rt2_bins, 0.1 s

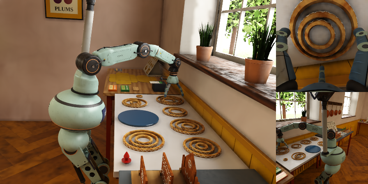R 581 352 860, -1 0 -100, 68 73 -1, 142, tips 0 -90 142, 78 45 142, -78 45 142. Base. Camera 134 -1335 1359, 10 96 -28, 99 -9 5

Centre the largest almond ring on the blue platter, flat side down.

0 128 129 121 128 128 128 0 128 128 128 128 128 128 128 128 128 128 128 128
